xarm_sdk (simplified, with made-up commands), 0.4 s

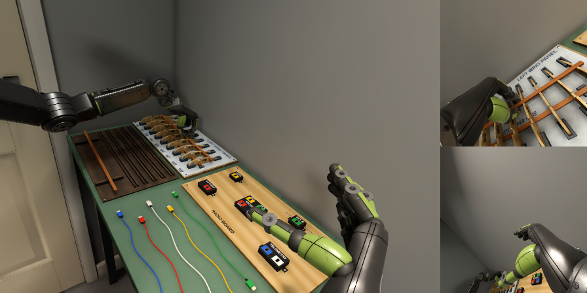R 417 -276 288, 19 98 7, 94 -20 26, 96, tips 15 -12 123, 21 106 124, 4 106 125, -13 107 122, -28 104 102. L 650 349 23, -1 1 -100, -100 6 1, 4, tips 15 -36 125, 24 -55 126, 6 -55 126, -10 -40 60, -21 -39 55. Base. Camera 174 -407 484, 57 67 -49, 79 -61 9
right.set_servo_cartesian([416.5, -275.8, 287.6, 74.7, -74.2, -176.2])
right.set_gripper_position(850)
right.move_thumb(14.9, -12.0, 123.1)
right.move_index(21.1, 105.6, 124.2)
right.move_middle(3.9, 106.3, 125.3)
right.move_ring(-12.6, 106.7, 121.6)
right.move_little(-28.1, 104.4, 102.2)
left.set_servo_cartesian([650.3, 349.3, 22.9, 179.3, 0.6, -93.4])
left.set_gripper_position(35)
left.move_thumb(14.9, -35.7, 124.9)
left.move_index(23.9, -54.9, 126.0)
left.move_middle(6.1, -54.6, 125.9)
left.move_ring(-10.0, -40.0, 60.1)
left.move_little(-20.6, -39.1, 55.5)
base.move(0.0, 0.0, 0.0)

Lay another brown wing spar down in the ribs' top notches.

right.set_servo_cartesian([416.6, -275.8, 287.6, 74.7, -74.2, -176.2])
left.set_servo_cartesian([650.2, 349.4, 22.3, 179.2, 0.6, -93.3])
left.set_gripper_position(42)
left.move_thumb(14.9, -34.1, 125.0)
left.move_index(24.0, -55.4, 126.0)
left.move_middle(6.2, -55.1, 125.9)
left.move_ring(-10.3, -40.0, 59.3)
left.move_little(-19.8, -39.3, 55.8)
base.move(-0.1, 0.1, 0.0)
